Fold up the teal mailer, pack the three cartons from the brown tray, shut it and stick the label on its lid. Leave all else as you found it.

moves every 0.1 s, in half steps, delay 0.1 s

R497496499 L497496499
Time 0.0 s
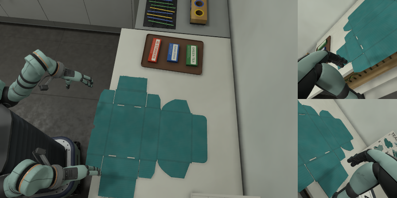C566 R449695266500600500599500514081t513490603i518589604m503590605e381706255 L430708357500600500401500486081t513510603i518411604m503410605e354713345

B502504497
B507513490
R500498504 L500500504 B514525481
B520535473
B524544466
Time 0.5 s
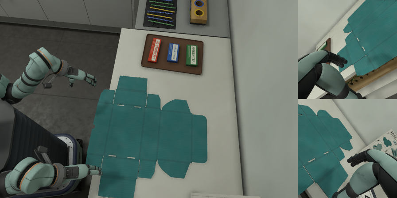C566 R452694269500600500600500508081t513490603i518589604m503590605e383706263 L437708362500600500400500491081t513510603i518411604m503410605e361713355

B527549462
B529550461
B528549462
B525544466
B521537472
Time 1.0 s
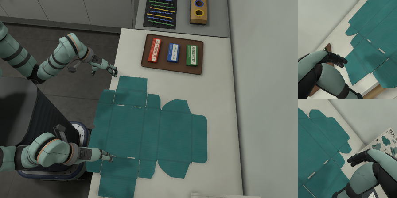C566 R460695281500600500600500494081t513490603i518589604m503590605e390706284 L459708375500600500400500506081t513510603i518411604m503410605e382713377

B515527480
B508514489
hold
hold
hold
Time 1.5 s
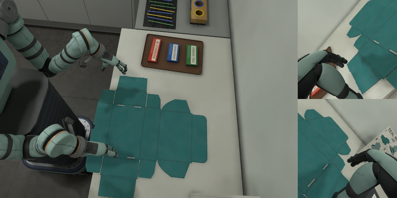C566 R462694283500600500599500490081t513490603i518589604m503590605e393706289 L465708376500600500400500510081t513510603i518411604m503410605e388713383

hold
hold
hold
hold
hold
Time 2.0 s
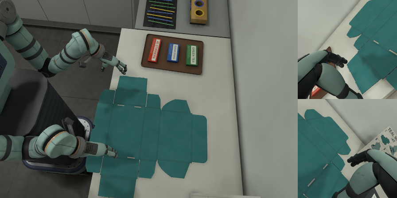C566 R463695283500600500600500490081t513490603i518589604m503590605e393706289 L465708377500600500400500510081t513510603i518411604m503410605e389713383

R496498497
R498506501e505514466 L500506500e507512541
R501520502e508530433 L500522500e518528583
R500532500e513540424 L499532503e524536596
R500534500e517538424 L501534502e528532595
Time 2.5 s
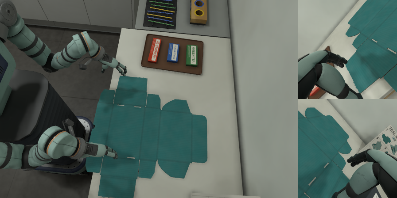C566 R462699283500600500599500490081t513490603i518589604m503590605e394712277 L465713377500600501400500510081t513510603i518411604m503410605e391718398

R499528498e519530418 L497530499e524528569
R497518499e520510411 L496518500e514522527
R495504498e515494427 Le506512504
Re507490465
hold
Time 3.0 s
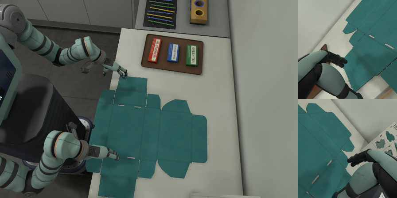C566 R463704283500600500599500490081t513490603i518589604m503590605e398715259 L465718377500600500400500510081t513510603i518411604m503410605e395723406

hold
hold
hold
Lm500503500
Li498500500m500520498
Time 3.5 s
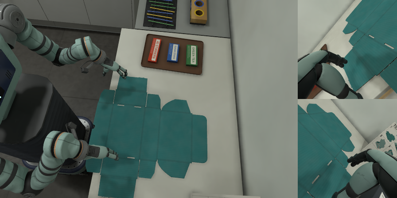C566 R463704283500600500600500490081t513490603i518589604m503590605e398715259 L465718377500600500400500510081t513510603i518411604m503411605e395723406

Li496500500m500543484
Li496500500m501547463
Li497500500m502531463
Lm502512476
hold
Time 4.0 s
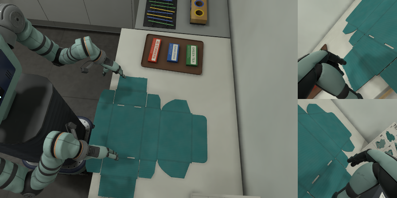C566 R462704283500600500600500490081t513490603i518589604m503590605e398715259 L465718377500600500400500510061t513511603i513411604m505463568e395723406

Lm500501495
hold
Rm500497500
Ri498500500m500480498
Ri496500500m500457483
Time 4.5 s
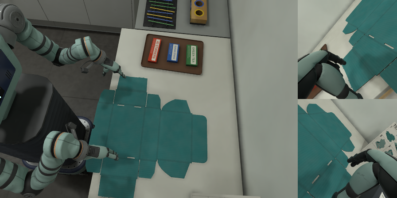C566 R462704283500600500600500490081t513490603i517589604m503584605e398715259 L465718377500600500400500510061t513511603i513411604m505464563e395723406

Ri496500500m501453463
Ri497500500m502470463
Rm502488476
hold
Rm500499495
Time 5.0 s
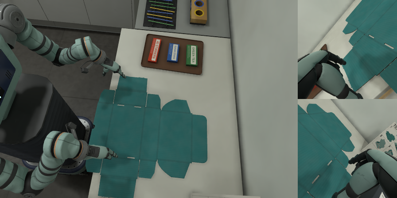C566 R462704283500600500600500490061t513490603i513589604m505537566e398715259 L465718377500600500400500510061t513511603i513411604m505464563e395723406

hold
R499498507500494500500
R506500529497478504500
R512506554496454509500e528478488
R516512579495432512500e540466477
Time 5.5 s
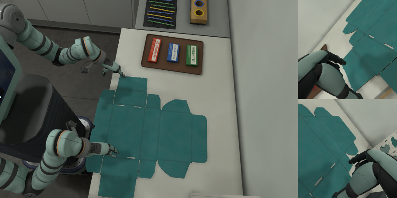C566 R464705290496600498600504509061t513489603i513589604m505537562e401713258 L465718377500600500400500510061t513511603i513411604m505464563e394723406

R512518595494414514500e551456476
R510522598496404513500e557446475
R507522588500402513500e558436473
R509520571506408512500e556430474
R516514550513420507500e552426474
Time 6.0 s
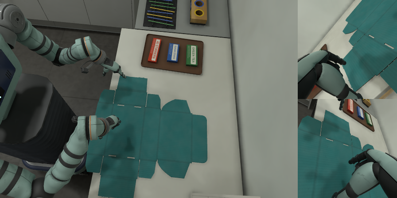C566 R468712314490599487556517581061t513489603i513589604m505537562e417696251 L465718377500600500400500510061t513511603i513411604m505464563e394723406

R529508530516438501500e543426474
R542500512520456494500e534432478
R547492499519470493500e525442483
R541490493515482490500e518454486
R532490493511490490500e511470490
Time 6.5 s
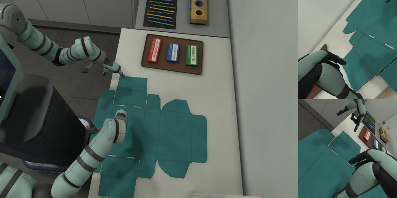C566 R479713317497600498520503598061t513489603i513589604m505537562e426679245 L465718377500600500400500510061t513511603i513411604m505464563e394723406

R515492495e505486497
hold
R498496501
hold
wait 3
R496494500
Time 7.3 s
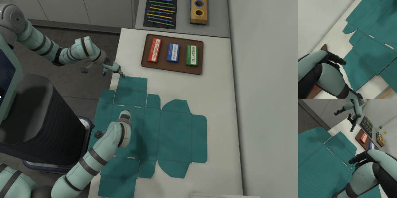C566 R481712317500600500518500598061t513489603i513589604m505537562e426677245 L465718377500600500400500510061t513511603i513411604m505464563e394723406

hold
hold
hold
L498498496500504500500
L503502487504516503500
L509510473509540504500
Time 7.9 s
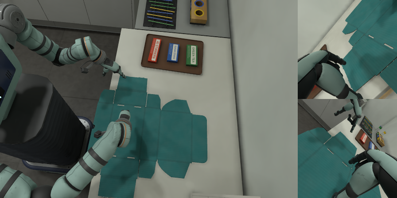C566 R481712317500600500518500598061t513489603i513589604m505537562e426677245 L465718376499600500401499513061t513511603i513411604m505464563e395722407

L513518460511566508500e544474543
L514524457514588513500e559462559
L511526465512600514500e568448567
L511522483504602516500e570434572
L516510505495596516500e569420573
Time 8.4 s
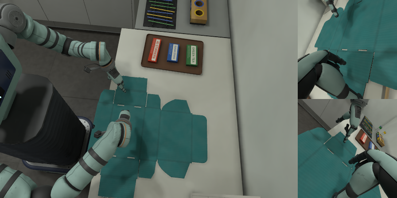C566 R481712317500600500518500598061t513489603i513589604m505537562e426677245 L469725367495599515437485577061t513511603i513411604m505464563e411710422

L524494526485582514500e562412569
L536476540475564508500e552408563
L544458547471546501500e540410556
L548448550470528495500e527418545
L545448544473514491500e517434534
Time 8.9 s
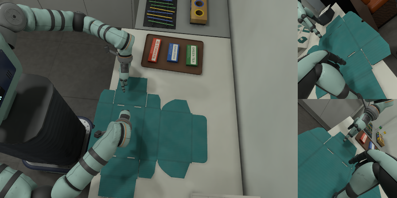C566 R481712317500600500518500598061t513489603i513589604m505537562e426677244 L479720375495600502496498600061t513511603i513411604m505464563e424686439

L535458534480506492500e511454521
L519476520490502494500e506478508
Le504494500
hold
L497496499
